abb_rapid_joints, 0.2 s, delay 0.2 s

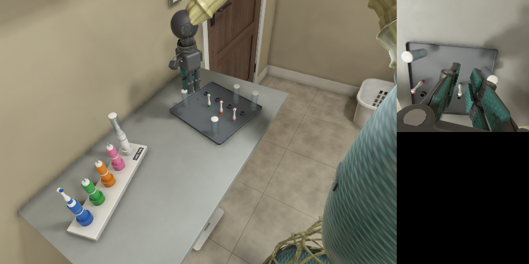R joints 135 38 26 109 -61 -53 -20, 711 -290 165, 0 0 -100, 87 -49 0, 22. Torso joints 663. Base. Camera 290 367 724, 37 -59 -72, -88 -46 -7
MoveAbsJ [135.2,37.8,26.5,108.6,-60.7,-53.4,-19.5], vmax, fine, tool0;
g_MoveTo 21.6;
Set_torso [663.5];
Set_base [0.0,0.0,0.0];

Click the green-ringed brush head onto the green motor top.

MoveAbsJ [136.2,45.5,22.2,110.3,-66.8,-53.6,-33.4], vmax, fine, tool0;
